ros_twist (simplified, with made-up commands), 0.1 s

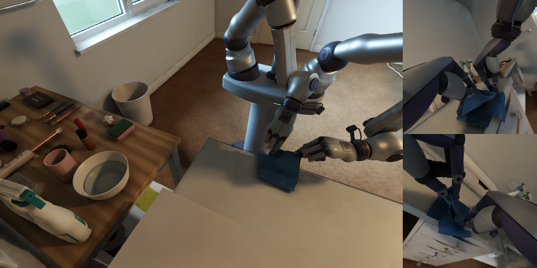R 421 146 790, 20 -11 -97, 98 -2 20, 0, tips 18 43 138, 23 56 138, 5 35 93, -11 27 72. L 431 226 823, 30 -70 -65, -51 46 -73, 0, tips 16 -44 138, 23 -55 138, 6 -33 82, -11 -28 70. Camera 924 191 1358, -56 -40 -73, -54 84 -5

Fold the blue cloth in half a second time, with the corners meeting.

right_twist: {linear: {x: 0.020, y: -0.041, z: 0.116}, angular: {x: 0.14, y: 0.04, z: 0.15}}
right_gripper: {position: 0.000}
right_thumb: {thumb_x: 0.000, thumb_y: 0.000, thumb_z: 0.000}
right_index: {index_x: 0.000, index_y: 0.000, index_z: 0.000}
right_middle: {middle_x: 0.000, middle_y: 0.000, middle_z: 0.000}
right_ring: {ring_x: 0.000, ring_y: 0.000, ring_z: 0.000}
left_twist: {linear: {x: -0.027, y: 0.001, z: 0.096}, angular: {x: -0.01, y: 0.39, z: 0.05}}
left_gripper: {position: 0.000}
left_thumb: {thumb_x: 0.000, thumb_y: 0.000, thumb_z: 0.000}
left_index: {index_x: 0.000, index_y: 0.000, index_z: 0.000}
left_middle: {middle_x: 0.000, middle_y: 0.000, middle_z: 0.000}
left_ring: {ring_x: 0.000, ring_y: 0.000, ring_z: 0.000}
